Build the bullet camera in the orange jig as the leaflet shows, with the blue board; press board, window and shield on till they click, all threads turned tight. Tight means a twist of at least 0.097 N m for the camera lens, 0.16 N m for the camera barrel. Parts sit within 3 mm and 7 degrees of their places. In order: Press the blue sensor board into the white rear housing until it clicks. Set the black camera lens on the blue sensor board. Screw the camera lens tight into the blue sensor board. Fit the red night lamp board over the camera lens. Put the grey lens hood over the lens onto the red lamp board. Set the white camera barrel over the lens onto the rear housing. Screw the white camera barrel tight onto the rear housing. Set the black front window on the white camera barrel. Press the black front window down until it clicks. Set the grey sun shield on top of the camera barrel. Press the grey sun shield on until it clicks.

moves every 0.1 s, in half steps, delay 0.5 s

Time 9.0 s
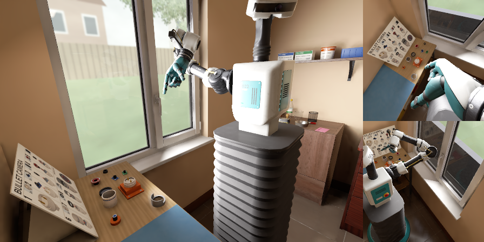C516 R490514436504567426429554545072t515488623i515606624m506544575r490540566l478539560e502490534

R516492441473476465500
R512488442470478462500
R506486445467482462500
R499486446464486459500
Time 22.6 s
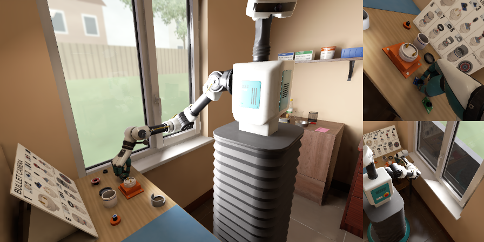C516 R421625441500600500451500413003t515533624i516559625m506544572r490540564l479539558e500573504

R533420453497530503500t501507498i501494498m500500497r500501498l500501498
R544428436499536501500t501508498i501492498m500500497r500501498
R550442425499538501500t501510497i501490497m500500497l500501498
R544472433499530501500t501511497i502489497r499501498
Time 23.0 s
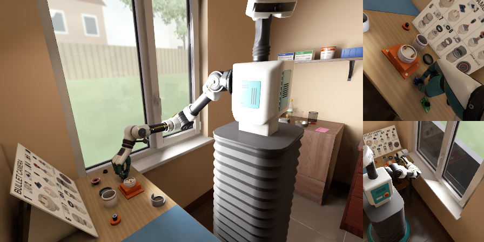C516 R422618440500600500447500415003t515533624i516559625m506544569r490540561l479539555e500571506

R531506451499520501500t501513496i502488496m500501498l500501499
R518522475500510500500t501514495i502487495l500501499
R507518490500504500500t501509497i501491497r500501499
R501508499t501505498i501495498r500502499
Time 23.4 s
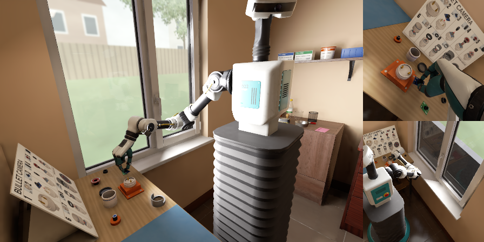C516 R430604428498600499429498430003t515534624i516559625m506544565r491541558l479540553e504578499

Rm500500501r500501500
Rr500500501l500500501
Rt500506499m500499501
hold
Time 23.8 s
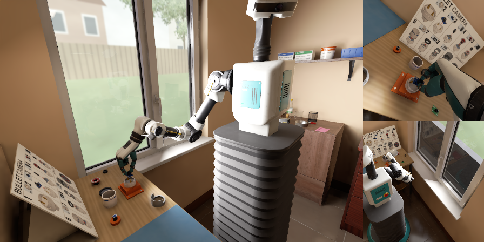C516 R434607422497600498422497437003t515534624i516559625m507545563r490542557l478541551e511586487

hold
hold
hold
R501498499
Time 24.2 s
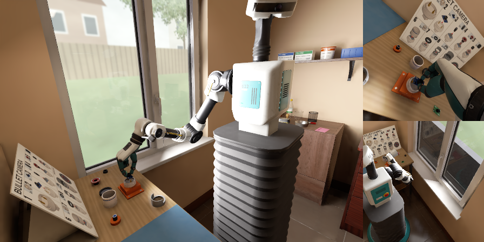C516 R434607422497600498422497437004t515533624i516560625m507545564r490542557l478542552e511587487

R500502500501500499500
R500504500
R501506499
R501506499
R501506499
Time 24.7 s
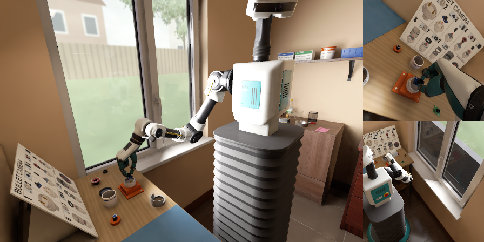C516 R434608422497600498422497437004t515533624i516560625m507544564r490542557l478542552e511587487

R503504500
R503506500
R501504499
R501504499
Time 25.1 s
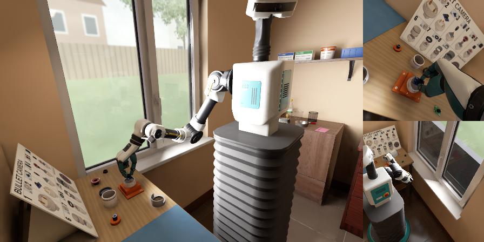C516 R433609422498600499422498437004t515533624i516560625m507544564r490542557l478542552e511587486

hold
hold
hold
R501502499t502510497i501491497
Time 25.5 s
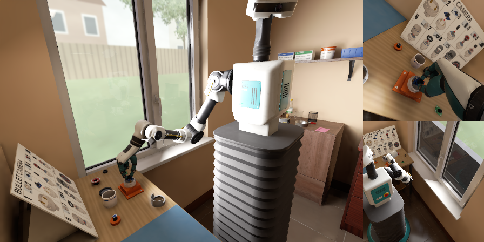C516 R433611422498600499422498437004t515533624i516560625m507544564r490542557l478542552e512587486

R501506499t502512497i501489497
R503510500m500501499r500501499l500500499
R503512500t502514495i502487495
R501516499t502517494i503484494
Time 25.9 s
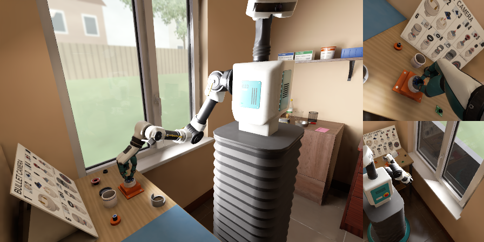C516 R433611422498600499422498437004t515533624i516560625m507544564r490542557l478542552e512587486

R501518499t503519493i504481493m500500499
R504518499t503522492i504479492r500500499
R504518499t503524490i503477490
R503514497t503525490i501475489
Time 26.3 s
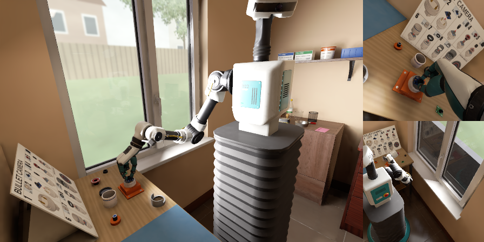C516 R433612422497600498422497437003t515535624i516559625m507545564r490543557l478542551e512588486

R506508497i500475488
R504502499
R503498497
R503498497501500499500
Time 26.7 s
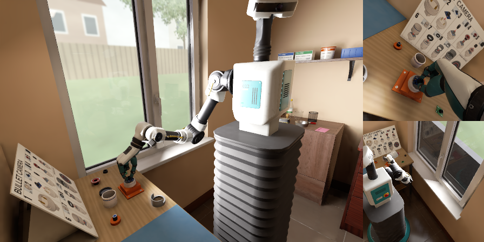C516 R433612422497600498422496437002t516535624i520559625m507545563r490543556l478542551e513588486

hold
hold
R504498499t501513496i500487495
R504496499t500499500i500499500
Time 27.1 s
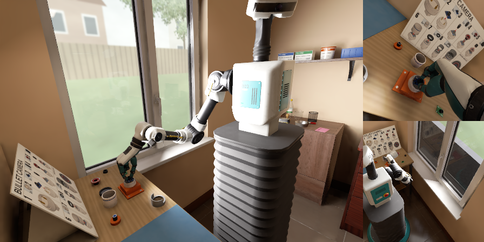C516 R433612422498600499422497437002t515535624i518558625m507545563r490543556l478542551e512588486

Rt500498500i500502500
R501494499500498500500t500496500i501504500
R501484499t500490500i500510500m500499503r500499502l500500501
R502472496t501487500i499514500m500499507r500497503l500500503
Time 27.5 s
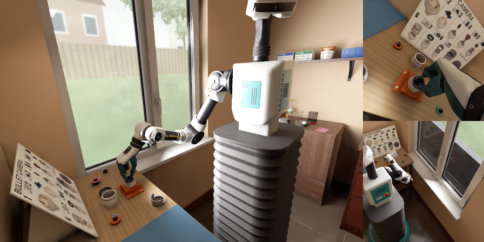C516 R433612422498600499422498437002t514535624i518559625m507545563r490543556l478542551e512588486

R503460480498498504500t501491500i498509500m500498507r500498506l500499503
R504454461496496507500m500500506r500499504l501498505
R505468429494494511500i498500500m500500505l501499503
R507488405491492517500r500500502
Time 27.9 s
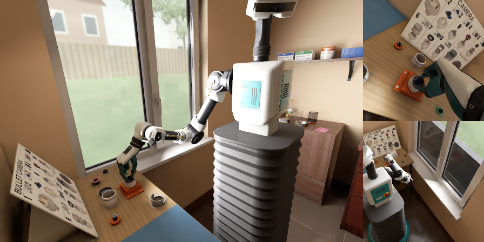C516 R433610422498600499423498437014t514527624i518567626m507544565r490542557l478542552e512587487

R509506393491490520500r500500502l500500502
R509514396489490521500r500500502
R507520400489490521500r500500502
R507524408491492520500r500500502l501500501
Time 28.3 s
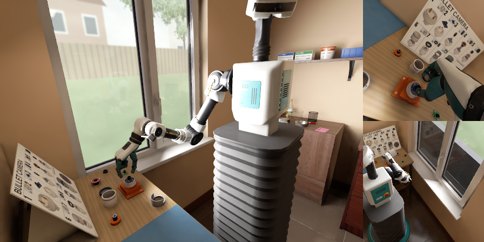C516 R434604414493600496425492435023t515520624i516573626m507543572r490540562l478540556e512589477

R506520425494494514500r500500502
R506514445
R504506469497500503500l500499501
R503502486499500501500
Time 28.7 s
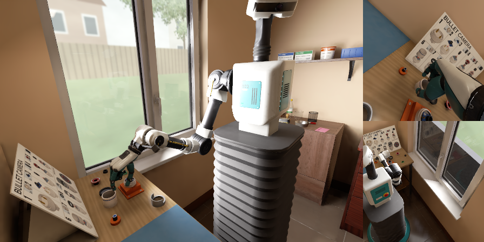C516 R434607392480597488432477431023t515520624i515573626m507543574r490540564l478540558e522592456

R502498496
hold
hold
hold
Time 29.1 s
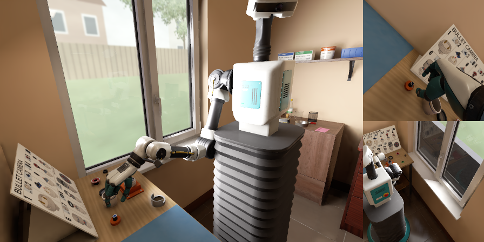C516 R435610379475595484435471430023t515520624i515573626m507543574r490540566l479539559e526591446

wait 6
R504496502
hold
hold
hold
R499504496502500496500t500503500i500496499
R495510494506500492500t501511498i502488497m500500498r500500498l500501498
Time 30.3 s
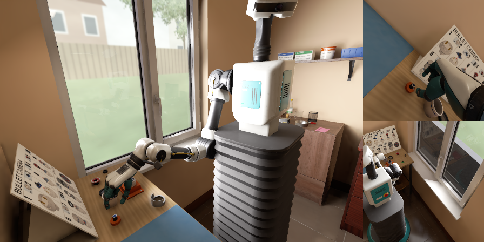C516 R435610379475595484435471430023t515520624i515573626m507543574r490540566l479539560e526591446

R489518491512500483500t500504499i500495499m499500500r499500500l501500500
R489524491515500478500t500512498i501489498m500500498r500500498l501500498
R490524493515500475500t500500501i500501501m500500501r500500501l500500501
R496522496513500476500t499495502i499506502m500500502
R499516499512500483500i499508502
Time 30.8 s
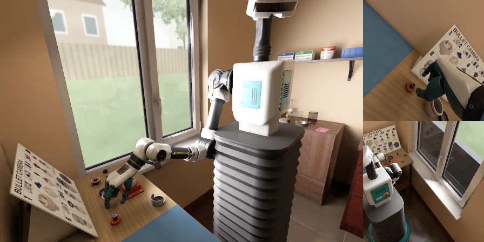C516 R434612379477596485435473429020t515522624i515571625m507543574r490540566l479539560e525591445

R501512499507500490500
R501512499503500494500t500498500
R503518500
R503514500501500499500
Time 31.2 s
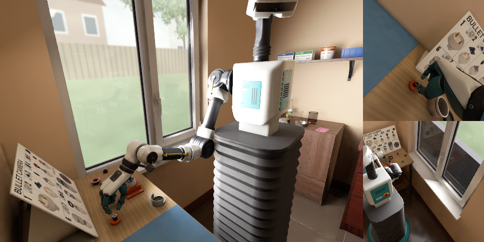C516 R432617377492600495432491428009t515530623i516564624m506543573r490540565l479539559e516586440

R503508500
R501500499
hold
hold
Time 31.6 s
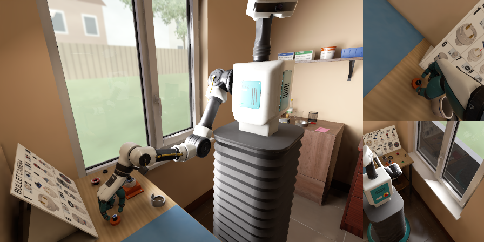C516 R432621377500600499431499427018t515524625i515570626m506543575r490540566l478539560e514585439

R503496500t501506500i500495500
hold
Rt500506500i500494500
Rt500505500i500494500
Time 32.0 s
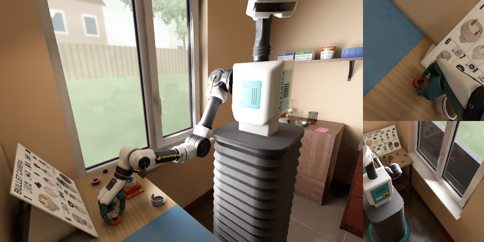C516 R432623377500600500431500427018t515523625i515570626m506543575r490540566l478539560e514585439

Rt500504500i500494500
Rt500505500i501494500
Rt500505500i501494500
Rt500503499i501496499
Rt501507497i501491496m500500498r500500498l501500499
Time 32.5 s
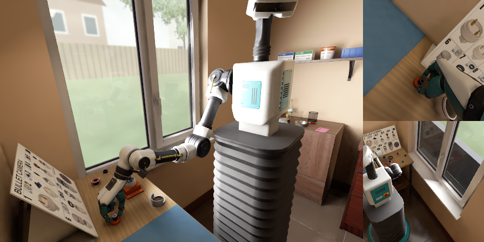C516 R432623377500600500431500427009t515530625i515564626m506543575r490540566l478539560e514585439

Rt501512496i502487495m500500497r500500497l501500497
R503496500t501513496i502487495m500500497r500500497
R503486500m500500497r500500497l501500497
R503472503m500500497r500500497
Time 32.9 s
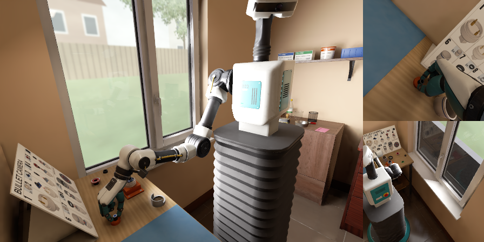C516 R432623377500600500431500427004t515533625i516560627m506543575r490540566l478539560e514585439

R504456519500492500500m500500497r500500497l500500498
R503446541500484500500m500500497r500500497l500500498
R502448561500474500500
R503456574500464500500m500500497r500501497l500501498
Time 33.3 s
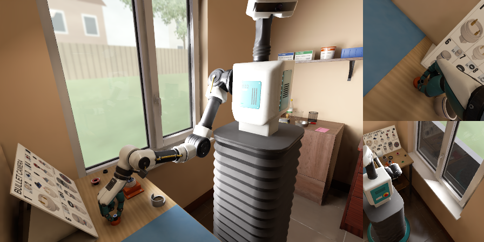C516 R432623377500600500431500427003t515533624i516559625m506543572r490540563l479539557e514585439

R503462579500460500500
R505466581500460500500m500500497l500501498
R506468582500460500500
R506470582501460499500m500501498r499501499l500501499
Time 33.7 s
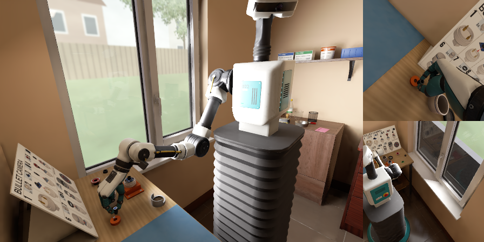C516 R433613385500600500439500421003t515533624i516558625m506544568r490540559l479539554e511586445

R506474582500460497500
R505478581500462497500
R505488569499474499500t502513496r500502499
R504498554499484499500
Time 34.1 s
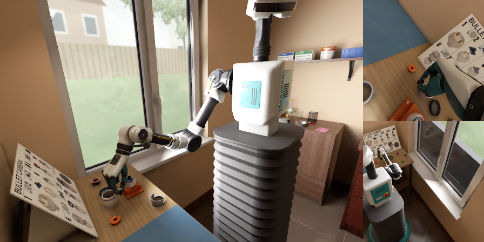C516 R433607399499600500461499408003t515533624i516558625m506544565r490541557l478541552e503585466

R503504530
R503504509
R501504499
R501500499
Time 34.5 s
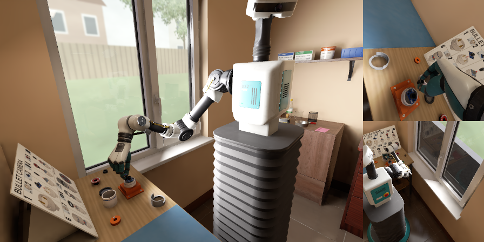C516 R434603418499600500488500401003t515533624i516558625m506545563r490542556l478541551e495576488

hold
hold
hold
hold
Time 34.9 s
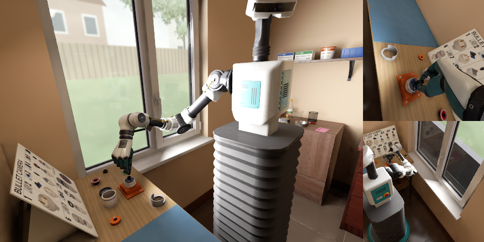C516 R434604421500600499491499400003t516533624i516559625m506545563r490543556l478542551e495574493

hold
R501498499
R501500499501500501500
R501504499
R501504499
R501506499
R501506499
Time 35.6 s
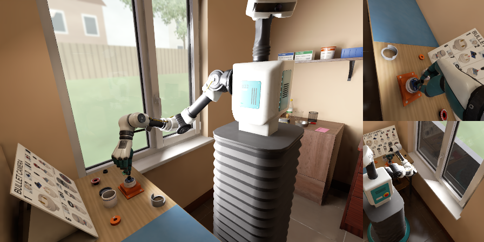C516 R434604421500600499491499400003t516533624i516559625m506545563r490543556l478542551e495574493

R503506500
R503506500
R503504500
R501504499
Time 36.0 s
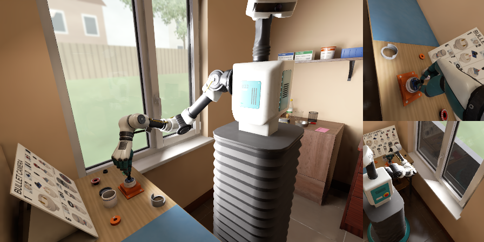C516 R434606421500600500491500400003t516533624i516559625m506545563r490543556l478542551e495575492

hold
hold
hold
R503498500500522500500
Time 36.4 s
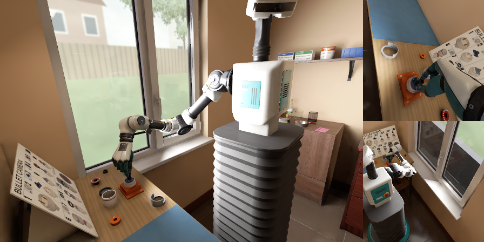C516 R434608421500600500491500400003t516533624i516559625m506545563r490543556l478542551e496575492

R503498500500548500500t502514495i502487495m500500499
R504498502500574500500
R503498500500592500500
R503498500500604500500t502513496i502486495
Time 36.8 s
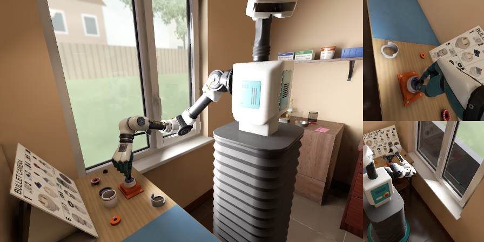C516 R433608421500600500491500400003t516534624i516559625m506545563r490543556l478542551e496576492

R503498500500606500500
R503498500501606501500
R503498500501606501500
R503498500501604501500
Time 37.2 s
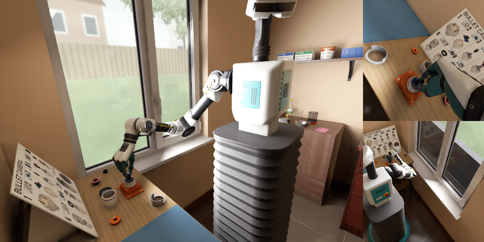C516 R433608422500600500439500421003t516534624i516559625m507545562r490543556l478542551e504581492

R503498500503606500500
R503498500503606500500
R503498500503604500500
R503498500503590500500
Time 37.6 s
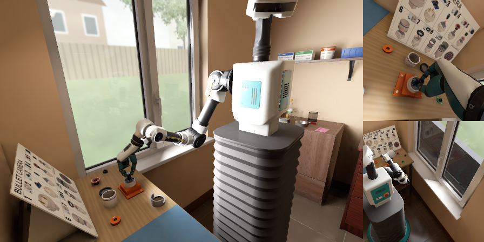C516 R434608422500600499403500475003t516534624i516559625m507545562r490543556l478542551e517591472

R501498499503568500500
R503498500500540500500
hold
hold
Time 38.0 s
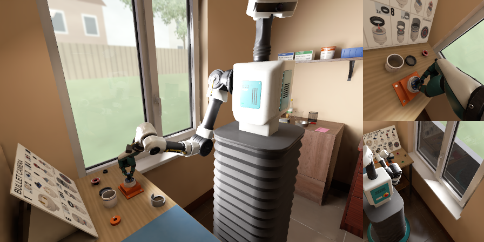C516 R434608422500600499417500555003t516534624i516559625m507545562r490543556l478542551e519590450

hold
R501498499501498499500t501507498i501493498
R501496499501494499500t499500500i500499500
R501496499500486500500t500498500i500502500
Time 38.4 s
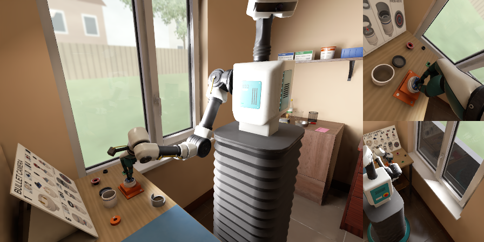C516 R434608422499600499433500574003t515534624i516559625m507545562r490543556l478542551e515587444

R501496499500472503500t500496500i499504500
R501498499500440500500
R503498500500410500500
R501496501500396500500i500502500m500499505r500498504l500500503
R503494500499392501500m500499504l500499503
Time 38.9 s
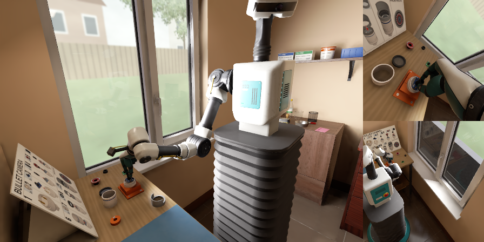C516 R434608422500600500430500572005t515532624i516559626m507545562r490543556l478542551e516587444

R501494499499392501500m500499507r500498507l501498506
R503496497499390501500m500500504r500500504l500499503
R503496497500392500500r500500504l500500503
R503496497500394500500m500500502l500500502
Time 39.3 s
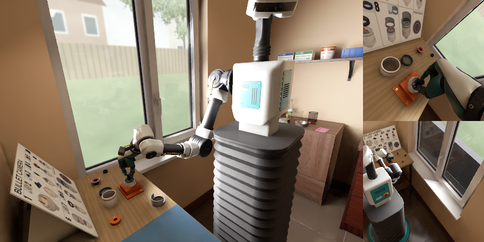C516 R434609422501600500402500521010t515529624i515563625m507544564r490543557l478541552e519592457

R503496497499394499500m500500502r500500502
R504496499499392499500m500500502r500500502
R501494499499394499500m500500502l501500501
R500494497499396499500m499500502r500499501
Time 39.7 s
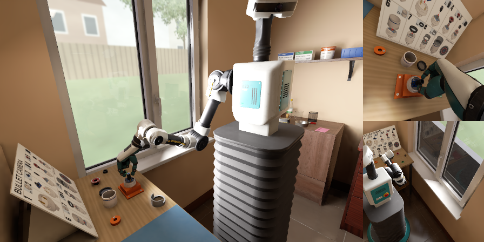C516 R433609422500600501411500455010t515529624i515565625m507543569r490541563l478540557e512589481

R501496499499394499500m499500502l501499501
R501496499499394499500
R503494497500404497500
R503494497500422497500
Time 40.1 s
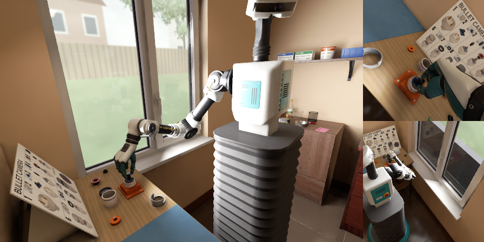C516 R434609422499600502467501406010t515529624i515565625m507543572r490541565l478540559e499578493

R504494499500452497500
hold
hold
hold
